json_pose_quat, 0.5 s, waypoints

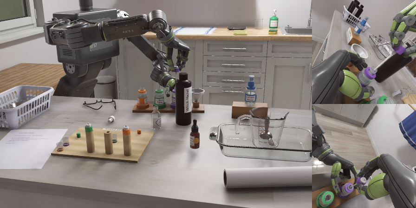R 589 -99 178, -6 5 -100, 29 95 3, 14, tips 15 32 124, 24 60 126, 6 61 125, -10 43 56, -22 42 51. L 586 -94 64, 40 -88 -26, -91 -42 -1, 50, tips 15 -15 125, 23 -79 126, 6 -79 125, -10 -41 66, -21 -39 60. Base. Camera 1337 -1301 512, -55 77 -32, 82 57 -3
{"right": {"position": [0.589, -0.099, 0.178], "rotation": [0.034, -0.148, -0.988, -0.022], "gripper": 0.014, "thumb": [0.015, 0.032, 0.124], "index": [0.024, 0.060, 0.126], "middle": [0.006, 0.061, 0.125], "ring": [-0.010, 0.043, 0.056], "little": [-0.022, 0.042, 0.051]}, "left": {"position": [0.586, -0.094, 0.064], "rotation": [0.327, 0.666, -0.430, 0.515], "gripper": 0.050, "thumb": [0.015, -0.015, 0.125], "index": [0.023, -0.079, 0.126], "middle": [0.006, -0.079, 0.125], "ring": [-0.010, -0.041, 0.066], "little": [-0.021, -0.039, 0.060]}, "base": [0.000, 0.000, 0.000]}

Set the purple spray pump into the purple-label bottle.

{"right": {"position": [0.588, -0.098, 0.138], "gripper": 0.001, "thumb": [0.018, 0.052, 0.117], "index": [0.021, 0.046, 0.121], "middle": [0.006, 0.054, 0.122], "little": [-0.021, 0.042, 0.051]}, "left": {"position": [0.587, -0.093, 0.063], "little": [-0.021, -0.039, 0.059]}}
